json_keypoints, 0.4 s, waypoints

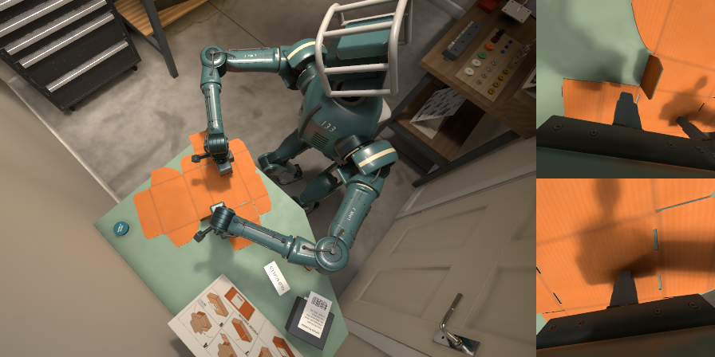R 444 -47 15, 1 6 -100, -2 -100 -6, 0. L 523 146 57, 1 -18 -98, -3 -98 18, 0. Base. Camera 517 336 981, -22 -27 -94, -90 43 8
{"right": {"points": [443.3, -54.0, 134.6, 444.5, -36.7, 15.4, 444.2, -56.7, 14.2]}, "left": {"points": [521.1, 167.9, 174.8, 522.5, 136.4, 58.6, 523.0, 156.0, 55.0]}, "base": [0.0, 0.0, 0.000]}

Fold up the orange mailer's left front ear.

{"right": {"points": [444.5, -54.0, 120.6, 445.4, -36.5, 1.4, 445.1, -56.7, 0.2]}, "left": {"points": [429.2, 182.6, 171.1, 431.0, 161.7, 52.5, 431.5, 182.1, 50.6]}, "base": [-0.1, 0.1, 0.000]}
